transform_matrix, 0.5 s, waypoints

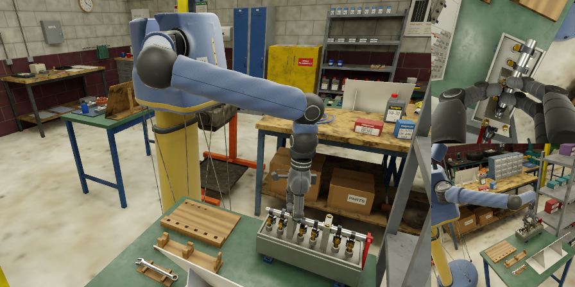R 843 -376 178, 0 0 -100, -50 86 0, 0, tips 0 -13 159, 15 14 161, -15 4 157. Camera 1125 -1098 763, -59 69 -41, 77 64 -2
matrix: -0.864 -0.503 -0.001 0.843 -0.503 0.864 -0.005 -0.376 0.003 -0.004 -1.000 0.178; gripper: 0.000; thumb: 0.000 -0.013 0.159; index: 0.015 0.014 0.161; middle: -0.015 0.004 0.157

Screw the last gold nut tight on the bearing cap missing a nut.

matrix: -0.893 0.450 -0.005 0.842 0.450 0.893 0.001 -0.382 0.005 -0.002 -1.000 0.176; thumb: 0.000 -0.004 0.154; index: 0.015 0.005 0.156; middle: -0.015 0.005 0.157
